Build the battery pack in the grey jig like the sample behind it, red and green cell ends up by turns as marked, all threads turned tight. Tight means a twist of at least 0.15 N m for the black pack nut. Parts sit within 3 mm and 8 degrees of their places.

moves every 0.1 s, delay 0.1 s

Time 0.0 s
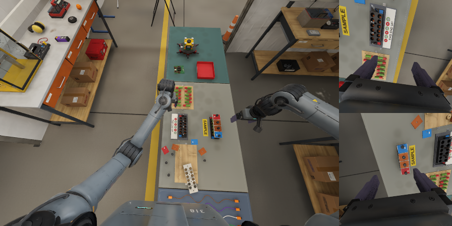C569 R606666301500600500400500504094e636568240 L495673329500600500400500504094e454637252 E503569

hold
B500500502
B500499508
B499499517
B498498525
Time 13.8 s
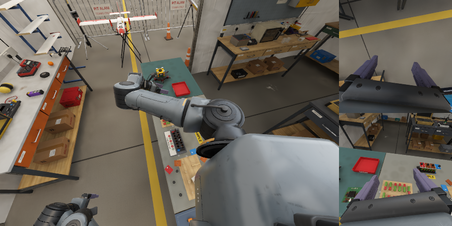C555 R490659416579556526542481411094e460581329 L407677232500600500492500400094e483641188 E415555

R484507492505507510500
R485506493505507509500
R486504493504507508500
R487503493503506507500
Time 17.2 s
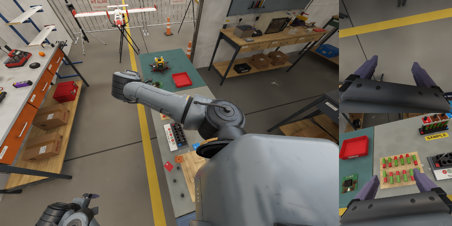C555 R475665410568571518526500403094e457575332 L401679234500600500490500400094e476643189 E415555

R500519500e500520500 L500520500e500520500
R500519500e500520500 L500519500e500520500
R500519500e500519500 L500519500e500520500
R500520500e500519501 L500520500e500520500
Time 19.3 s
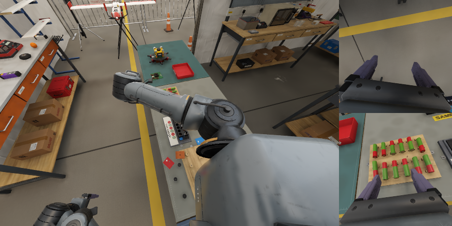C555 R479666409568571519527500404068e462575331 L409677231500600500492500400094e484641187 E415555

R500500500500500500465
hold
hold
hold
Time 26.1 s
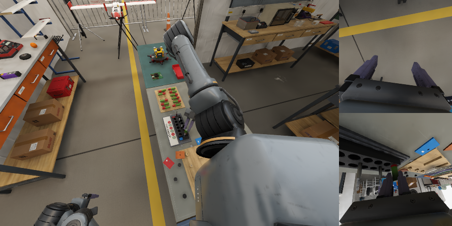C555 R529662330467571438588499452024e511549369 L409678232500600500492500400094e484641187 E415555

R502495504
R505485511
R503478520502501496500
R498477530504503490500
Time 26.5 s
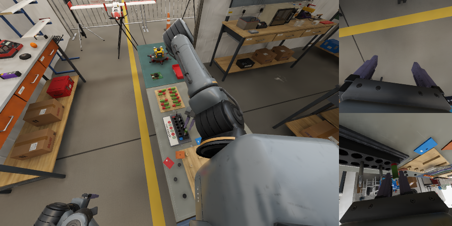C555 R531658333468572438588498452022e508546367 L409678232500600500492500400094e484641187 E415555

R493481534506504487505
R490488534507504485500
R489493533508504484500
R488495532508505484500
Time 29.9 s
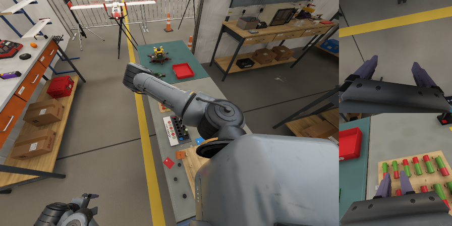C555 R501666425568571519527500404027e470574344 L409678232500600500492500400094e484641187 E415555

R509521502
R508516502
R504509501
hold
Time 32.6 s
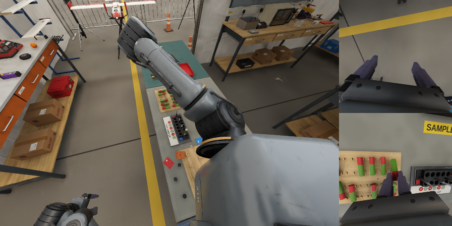C555 R516659387517598487548480414017e480539345 L409678232500600500492500400094e485641187 E415555

R510493467491496515500
R510494467491496515500
R510494466491496515500
R510493466491496515500
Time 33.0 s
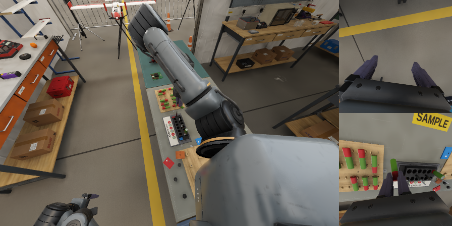C555 R521656372496597474557481420017e489534351 L409678232500600500492500400094e484641187 E415555

R509493467492496516500
R509493467492497516500
R510492466492497516500
R510492467492496516500
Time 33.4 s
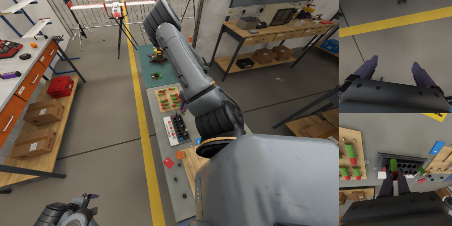C555 R525653357475589462566487426017e499535358 L409678232500600500492500400094e484641187 E415555

R510492467493496516500
R510492467493497516500e533510518
R508498467493497516500e537510518
R505505468494497514500e532516517
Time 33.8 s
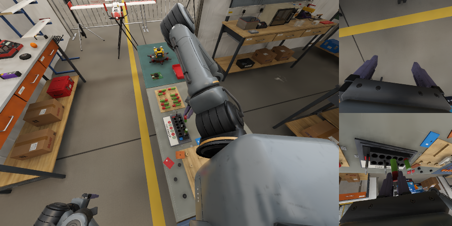C555 R529651342456576452571497430017e513539366 L409678232500600500492500400094e485641187 E415555

R500512477497499508500
R496515488499500503500 L499500500
R496511495
R498506499
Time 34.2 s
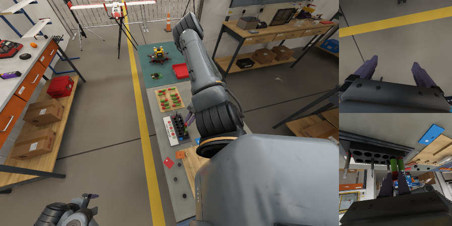C555 R528656335451571449572500431017e519545370 L409678232500600500492500400094e484641188 E415555

hold
hold
R500500500
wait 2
R499500499499500499500
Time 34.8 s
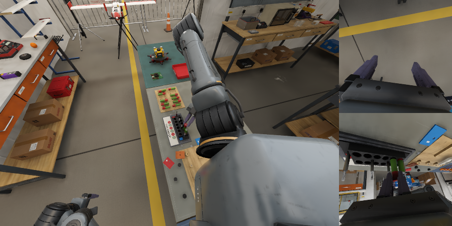C555 R528656335451571449572500431017e519545370 L409678232500600500492500400094e484641188 E415555

R499502499
R499504499499500499500
R500506500
R500509500
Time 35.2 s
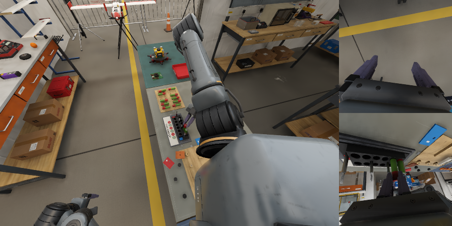C555 R528658335452571448572498431017e520546371 L409678232500600500492500400094e484641188 E415555

R500511500
R500507500
R500502500
hold
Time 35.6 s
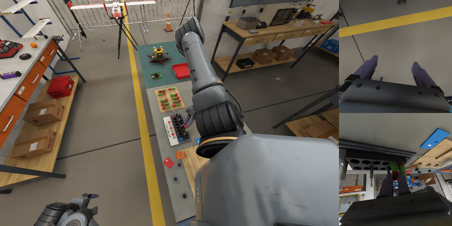C555 R528661335452571448572498431017e521548371 L409678232500600500492500400094e484641188 E415555

hold
R500500500500500500510
R500500500500500500505
hold
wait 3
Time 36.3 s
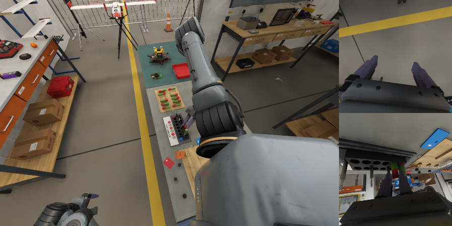C555 R527661335452571448572498431022e521548371 L409678232500600500492500400094e484641188 E415555

R501498501
R505489506500500499500
R508480513501500498500
R504477522503501493500
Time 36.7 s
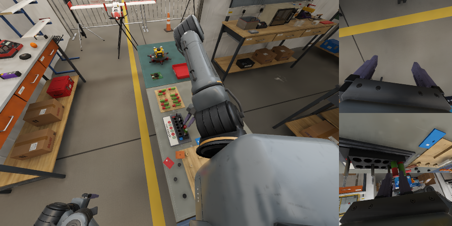C555 R530656338454572448572497431022e519545370 L409678232500600500492500400094e484641188 E415555

R498479528505502487505
R492485528506503484500
R490491527507503483500
R490495526508503483500
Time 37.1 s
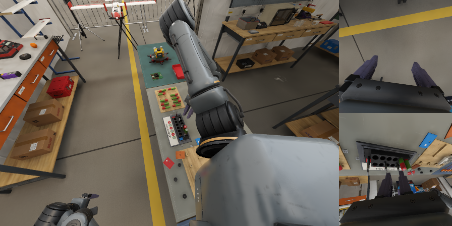C555 R527650350470585457568488428027e504532359 L409678232500600500492500400094e484641187 E415555

R490498526508504483500
R490500526508504484500
R491501527508503484500
R491502527508503484500
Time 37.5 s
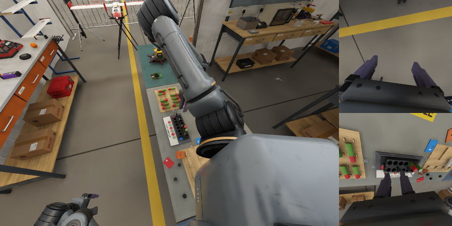C555 R523649362490595469560481422027e491528348 L409678232500600500492500400094e484641187 E415555

R490502527509504484500
R490503526510504484500
R490505527510504484500
R491506527510504485500
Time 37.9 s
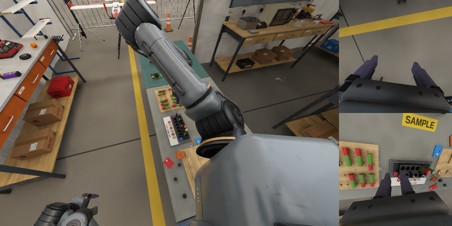C555 R518651374513598483550479416027e479530339 L409678232500600500492500400094e484641187 E415555

R491506527510504485500
R490507526510504485500
R490508526510504485500
R490509527511503485500
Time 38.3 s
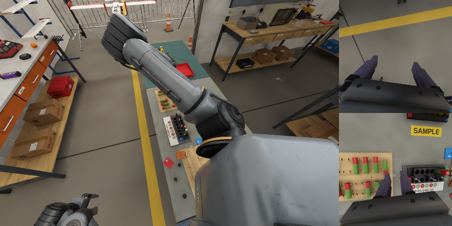C555 R514654386534594496539482410027e470539332 L409678232500600500492500400094e484641187 E415555

R491511527512503486500
R490513526512503486500
R490515526511503486500
R490517526512503486500
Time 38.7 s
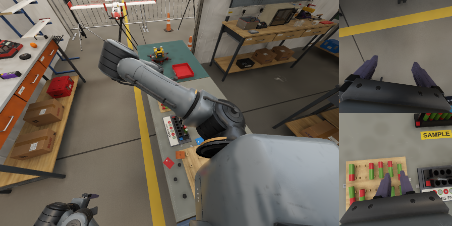C555 R510659397554583510532490406027e463552329 L409678232500600500492500400094e484641187 E415555

R491517525512503487500
R492514519509502490500
R495509513506501494500
R498505507503500497500
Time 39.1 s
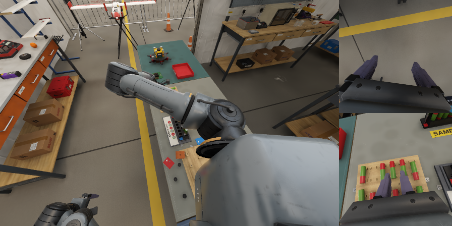C555 R506665406567572518527499404027e461566329 L409678232500600500492500400094e484641188 E415555

R499502503502500498500
hold
R500500500
hold
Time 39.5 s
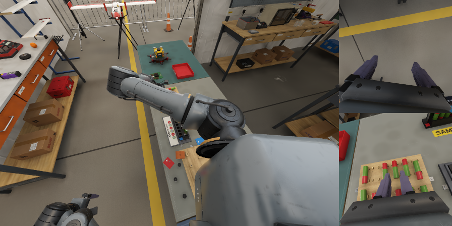C555 R506666407568571520527500404027e461567329 L409678232500600500492500400094e484641188 E415555

hold
R500500500
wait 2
R504510502
R507520503
R509521503
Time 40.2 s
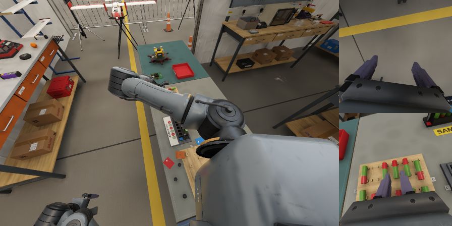C555 R508670407568571520527500404027e462571331 L409678232500600500492500400094e484641187 E415555

R508517503499500500500
R504509502
hold
R500501500
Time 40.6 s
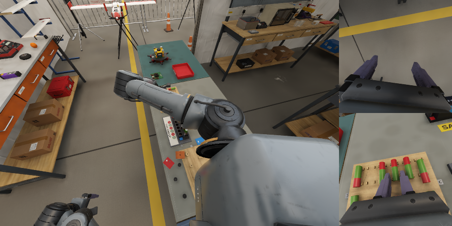C555 R510675408568571519527499404027e463574333 L409678232500600500492500400094e484641188 E415555

R500501500501500500473
hold
hold
hold
hold
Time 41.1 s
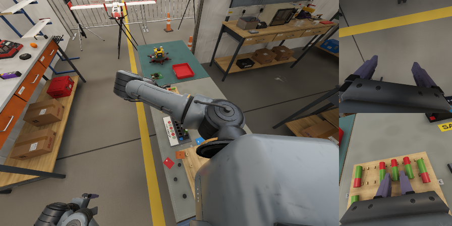C555 R509675408568570519527500404017e463574333 L409678232500600500492500400094e484641187 E415555

hold
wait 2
R501488499
R501476498498500501500
R502471492494498504500
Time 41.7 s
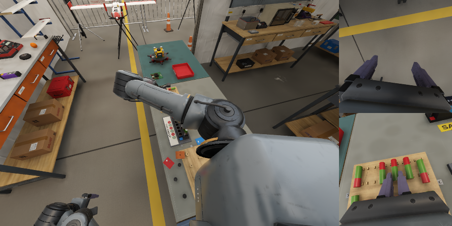C555 R510671408568571519527500404017e463570332 L409678231500600500492500400094e484641187 E415555

R505472484490497508500
R507479479487496510500
R507486478486496510500
R507490478487496510500
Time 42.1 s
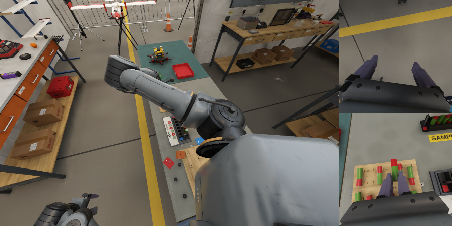C555 R512661401558581510533488406017e464555331 L409678232500600500492500400094e484641187 E415555

R507492478487496511500
R507492477487495511500
R507493477487495511500
R506493478488495512500
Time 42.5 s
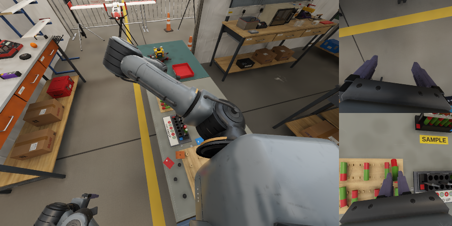C555 R515657391543590497543477413017e469545334 L409678232500600500492500400094e484641188 E415555

R506493478488495512500
R506494477488495512500
R506494477489495513500
R506494478489495513500
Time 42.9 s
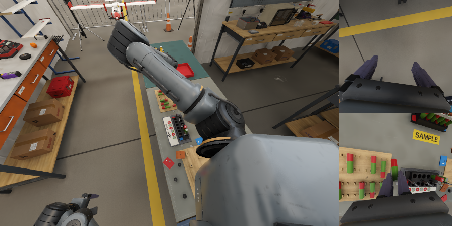C555 R518654381526595483554471421017e475538339 L409678232500600500492500400094e484641187 E415555

R506494478489495513500
R506495478490495513500
R506495478490495513500
R507495477490494514500
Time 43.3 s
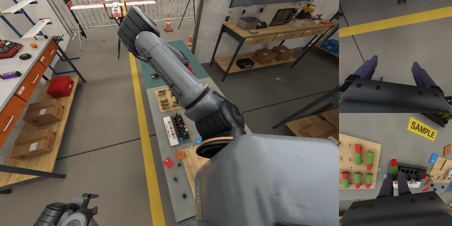C555 R520652371509595469566471431017e483534346 L409678232500600500492500400094e484641187 E415555

R507495478491494514500
R506495478491495514500
R506495478491495515500
R506496478491495515500
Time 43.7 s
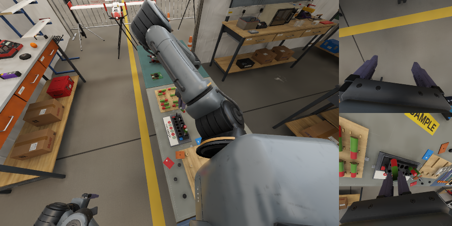C555 R523650361492590456578478441017e492534353 L409678232500600500492500400094e484641187 E415555

R507497477492496515500
R507498478492496515500
R506500478492496515500
R505505477493496514500
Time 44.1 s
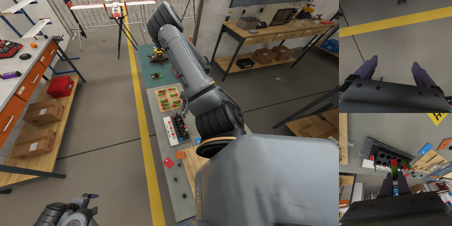C555 R526649351475580445585490448017e502538362 L409678232500600500492500400094e484641187 E415555

R502511477494497512500
R499516482496498508500
R497517489
R498511495
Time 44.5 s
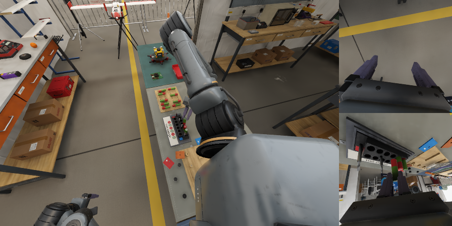C555 R526654342466570438588500452017e509545367 L409678231500600500492500400094e484641188 E415555

R499505498
hold
R500501500
hold
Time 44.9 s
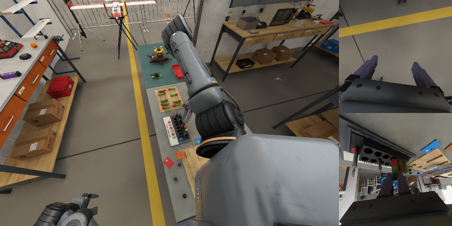C555 R526656341466571438588500452017e509546367 L409678232500600500492500400094e484641188 E415555

hold
hold
R499502500500500501500
R499504500
R500506500
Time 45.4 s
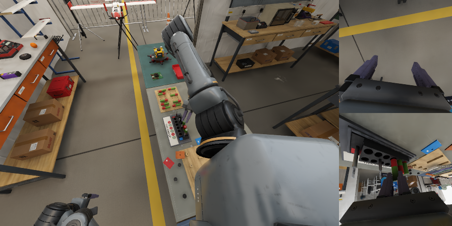C555 R526657341466570438588500452017e510546368 L409678232500600500492500400094e484641187 E415555

R500509500
R500511500
R500512500501500500500
R500508500
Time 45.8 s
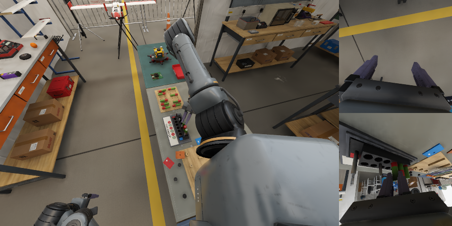C555 R526661341466570438588501452017e511548369 L409678232500600500492500400094e484641187 E415555

hold
R500500500500500500500
hold
R500500500500500500510
R500500500500500500505
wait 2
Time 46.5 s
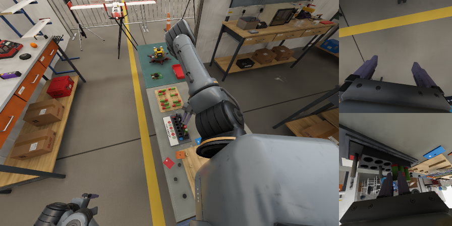C555 R526662341466571438588501452021e512549369 L409678232500600500492500400094e484641188 E415555

R501499501
R504490507
R505480515501500498500
R501477525503502493500
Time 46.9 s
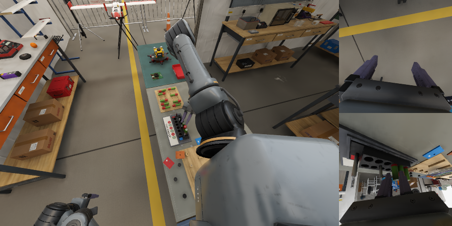C555 R527659343466571438588501452022e511547368 L409678231500600500492500400094e484641188 E415555

R495479532505503488505
R492484534507504485500
R490490533508505485500
R489494531508505485500
